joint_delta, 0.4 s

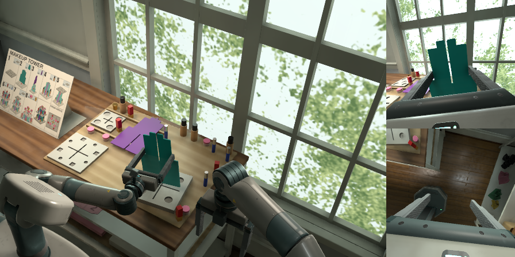R joints 122 60 -96 127 -64 97 -111, 432 -295 325, 0 0 -100, 0 -100 0, 128. L joints 54 28 -77 114 -30 -89 88, 736 125 205, 99 16 0, 16 -98 10, 111. Torso joints 647. Base. Camera -289 -567 1372, 68 36 -64, 50 -86 5

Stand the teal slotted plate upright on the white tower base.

R499500500501499499500500 L495501489494489501513489 T501 B500500500
